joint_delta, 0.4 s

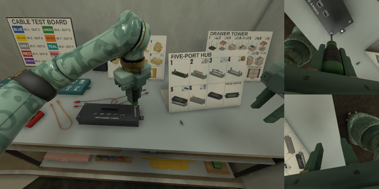R joints 114 72 -77 124 -125 140 92, 377 -323 232, 0 0 -100, -100 0 0, 38. L joints 94 16 -66 99 150 -152 -173, 462 46 190, 1 2 -100, 68 -73 -1, 29. Torso joints 275. Base. Camera 176 3 466, 74 4 -68, 5 -100 0

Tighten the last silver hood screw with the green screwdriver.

R498500500500500498501500 L555524441501457625750490 T501 B500500500
